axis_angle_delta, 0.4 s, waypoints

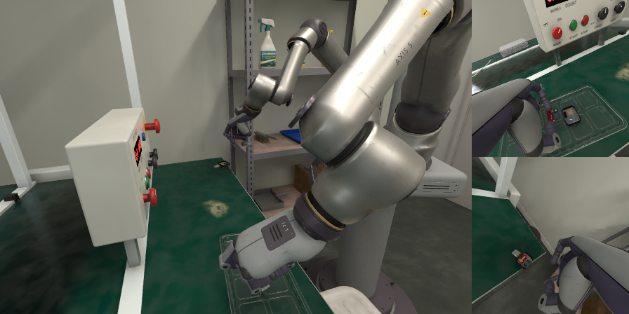R 526 44 73, -6 -3 -100, 72 -69 -2, 13, tips 17 26 114, 25 76 114, 6 36 98, -11 30 88. L 430 593 31, 2 -31 -95, -94 -33 8, 2, tips 17 -32 113, 25 -69 115, 5 -32 82, -11 -29 72. Camera 425 892 348, 13 -93 -35, -99 -13 -3

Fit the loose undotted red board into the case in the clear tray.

right position: 0.0 0.0 0.0; gripper: 1.3; thumb: 0.0 0.0 0.0; index: 0.0 0.0 0.0; middle: 0.0 0.0 0.0; ring: 0.0 0.0 -0.1
left position: 0.7 -2.0 -1.1; gripper: 0.1; thumb: 0.0 -0.2 -0.2; index: 0.0 0.4 -0.3; middle: 0.0 0.0 0.0; ring: 0.0 0.0 0.0
